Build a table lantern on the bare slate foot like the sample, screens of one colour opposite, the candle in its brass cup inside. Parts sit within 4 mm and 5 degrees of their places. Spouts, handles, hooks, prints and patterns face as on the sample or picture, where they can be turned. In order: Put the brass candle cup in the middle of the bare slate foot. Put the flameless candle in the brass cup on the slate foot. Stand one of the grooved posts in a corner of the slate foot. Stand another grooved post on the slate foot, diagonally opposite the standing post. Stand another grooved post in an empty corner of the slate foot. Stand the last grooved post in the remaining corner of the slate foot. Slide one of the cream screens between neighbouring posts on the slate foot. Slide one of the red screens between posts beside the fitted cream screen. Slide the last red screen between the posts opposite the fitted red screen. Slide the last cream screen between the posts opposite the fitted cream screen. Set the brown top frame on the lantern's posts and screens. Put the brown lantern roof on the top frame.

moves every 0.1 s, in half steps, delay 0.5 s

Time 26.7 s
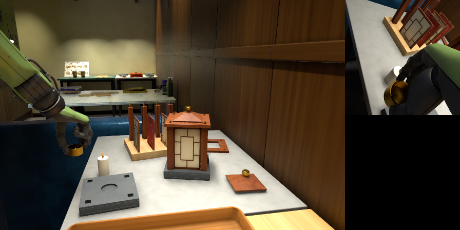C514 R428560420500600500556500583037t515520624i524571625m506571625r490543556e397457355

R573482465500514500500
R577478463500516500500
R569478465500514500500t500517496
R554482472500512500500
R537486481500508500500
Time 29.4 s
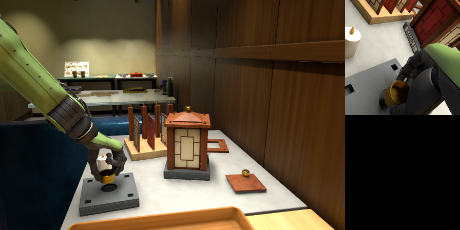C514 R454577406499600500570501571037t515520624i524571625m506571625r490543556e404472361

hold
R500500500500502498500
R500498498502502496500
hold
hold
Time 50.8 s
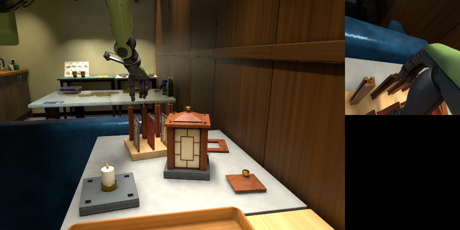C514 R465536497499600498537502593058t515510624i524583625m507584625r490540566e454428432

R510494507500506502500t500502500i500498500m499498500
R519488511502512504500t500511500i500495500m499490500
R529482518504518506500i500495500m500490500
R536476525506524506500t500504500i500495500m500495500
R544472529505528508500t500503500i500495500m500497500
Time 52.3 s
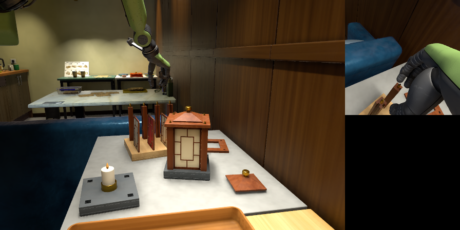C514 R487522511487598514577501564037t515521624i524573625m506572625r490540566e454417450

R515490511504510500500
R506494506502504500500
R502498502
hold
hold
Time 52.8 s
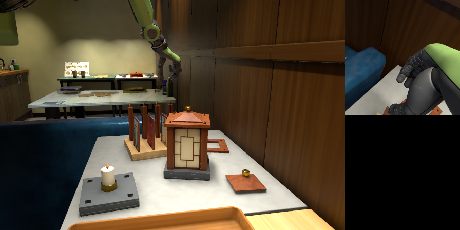C514 R497517518487596525589501545037t515521624i524573625m506573625r490540566e453415457

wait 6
R500498498
hold
hold
hold
R500502502
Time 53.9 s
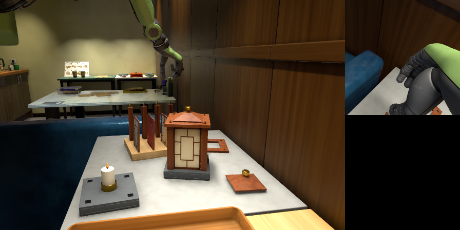C514 R498516519487596526590500543037t515521624i524573625m506573625r490540566e453415458

R500512502e500512500
R500526500e500528498
R502540500e500540500
R502550500e500546506
R500556500e501550508
R500554502e502548506
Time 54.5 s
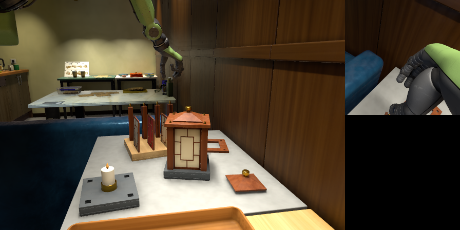C514 R498516519487596526590500543037t515521624i524573625m506573625r490540566e453415458

R500548502e500546504
R500548500e500546502
R500544500e500544500
R500548500e500546502
R500546500e500546500
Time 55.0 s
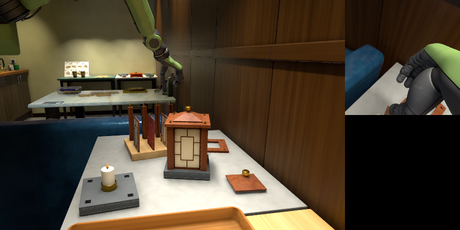C514 R498528519487596526590501543037t515521624i524573625m506573625r490540566e453428459

R500546500e500546502
R502544502e500544500
R500538500e500542496
R500526500e499532492
R500512500e500516494
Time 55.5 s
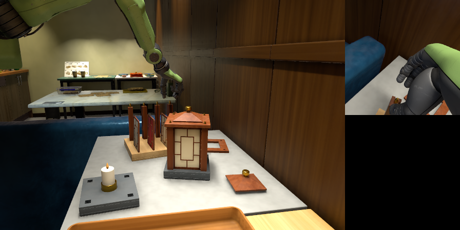C514 R498541519487596526590501543037t515521624i524573625m506573625r490540566e453440459

hold
hold
hold
hold
Rt500503500i500497500m500497500
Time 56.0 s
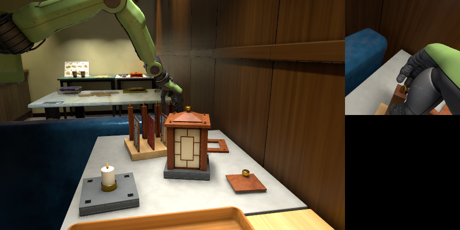C514 R498551519487596526590500543037t515521624i524573625m506573625r490540566e453449458

Rt500505500i500495500m500495500
Rm500495500
Rt500505500i500495500m500495500
Rt500504500i500495500m500495500
Rt500504500i500495500m500495500
Rt500504500i500495500m500495500
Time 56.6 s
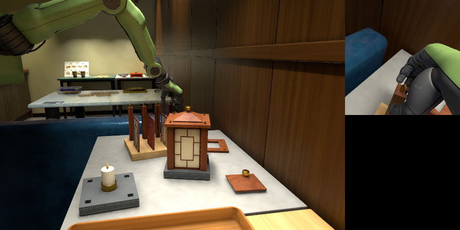C514 R498550519487596527590500543032t515523624i524570625m506570625r490540566e453449458

Rt499504500i500495500m500495500
Rt499500500i500495500m500495500
Rt500505499i500499500m500498499
Rt501514496i499496498m500496497r500500498
Rt502523493i499493497m500493496r500500497
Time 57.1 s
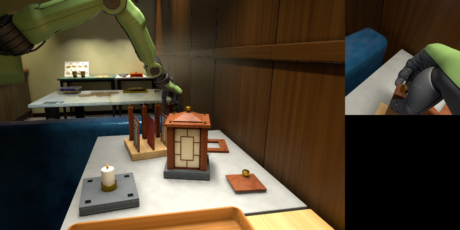C514 R498550519487596527590500543019t516529625i524563625m506563625r490540566e453449458

Rt502522492i498491496m499491495
Ri498489496m499489495r500500497
Rr500500497
Rm500489496
Rr500500497
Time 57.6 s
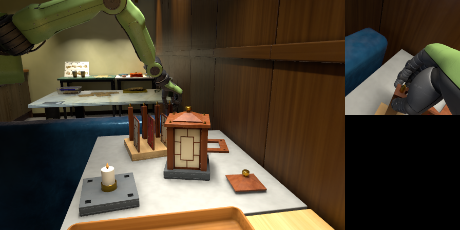C514 R498550519487596527590500543015t515531624i524562625m506562625r490540564e453449458

hold
R500492500t502521493r500501497e500494500
R498480500e500480500
R498464500e500466500
R498452500r500501499e500456496
R498442500e499450492
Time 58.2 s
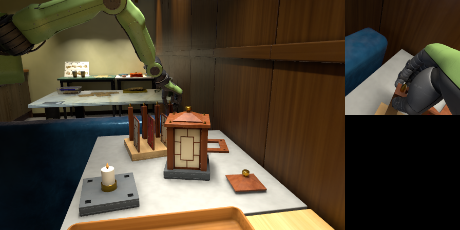C514 R498550519487596527590500543015t516532624i523561625m506561625r490540559e453449458

R498442500e499450490
R500446500r500501499e498452494
R500452500e500454498
R498454500e500456498
R498454500e500456498
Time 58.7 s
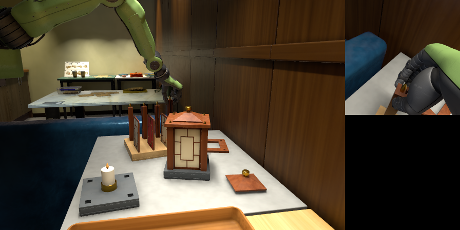C514 R498542519487595527590500543015t516531624i523561625m507561625r490542557e453440457

R498452500e500456498
R498454500e500456500
R498464500e501458508
R498480500e501474508
hold
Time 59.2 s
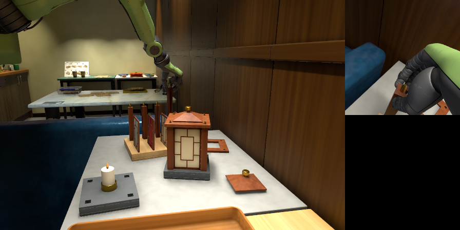C514 R498529519487595527590500544015t516531624i523561625m507561625r490543556e453427457

hold
R502500500
hold
hold
R498482500504496498500
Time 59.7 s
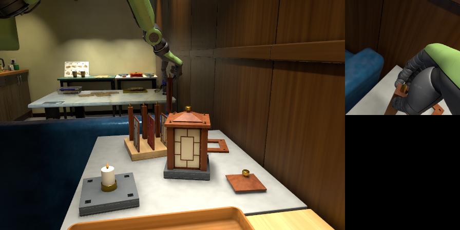C514 R497520519487596526590500543015t516531624i523561625m507561625r490543556e453419458

R496462502506492496500
R488446501510488495500
R476438498514482495500
R456444499514476495500
R438458500514470495500
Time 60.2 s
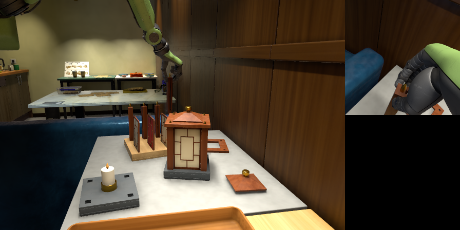C514 R498520519487596527590500543015t516531624i523561625m507561625r490543556e453418457

R424480501510466497500
R418498500506464500500
R412512502502464500500
R408522500500466498500
R404530497496470496500
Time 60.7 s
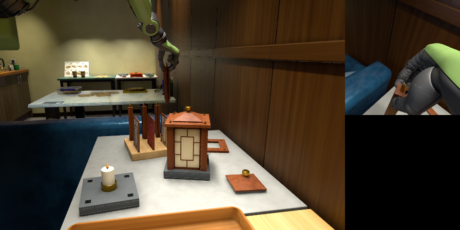C514 R491506519487593535582490557015t516531624i523561625m507561625r490543556e450417438

R406536492494476496500
R411546484492482495500
R420554474490488495500
R436562466488494497500
R451566457486498499500
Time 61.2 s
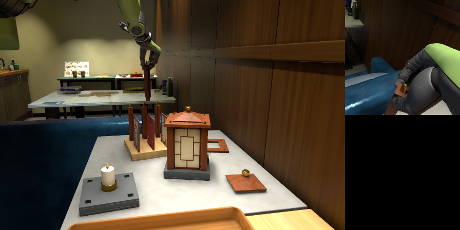C514 R468508519478592532560487579015t516531624i523561625m507561625r490543556e450422429

R471560458488500501500
R485550463490500503500
R492536473494500504500
R495524482496502502500
R499512492
